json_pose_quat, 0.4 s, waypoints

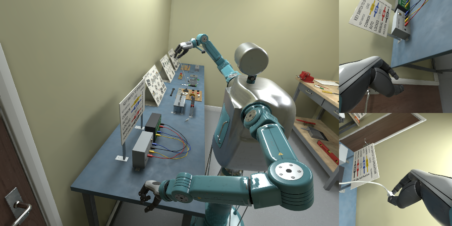R 442 -429 502, 56 -1 -83, 62 67 41, 1, tips 16 34 124, 16 56 125, 7 44 65. L 450 464 133, 37 24 -90, -66 75 -7, 9, tips 15 -29 124, 16 -65 125, 6 -43 74. Base. Camera 355 895 770, 7 -88 -48, -99 -12 8
{"right": {"position": [0.442, -0.429, 0.502], "rotation": [0.269, 0.389, 0.873, 0.113], "gripper": 0.001, "thumb": [0.016, 0.034, 0.124], "index": [0.016, 0.056, 0.125], "middle": [0.007, 0.044, 0.065]}, "left": {"position": [0.450, 0.464, 0.133], "rotation": [0.219, -0.352, 0.909, 0.046], "gripper": 0.009, "thumb": [0.015, -0.029, 0.124], "index": [0.016, -0.065, 0.125], "middle": [0.006, -0.043, 0.074]}, "base": [0.000, 0.000, 0.000]}

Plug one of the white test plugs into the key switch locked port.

{"right": {"position": [0.442, -0.430, 0.502], "gripper": 0.000, "thumb": [0.017, 0.040, 0.123], "index": [0.017, 0.052, 0.124]}, "left": {"position": [0.450, 0.463, 0.133], "gripper": 0.010, "thumb": [0.016, -0.029, 0.124], "index": [0.016, -0.064, 0.125]}}
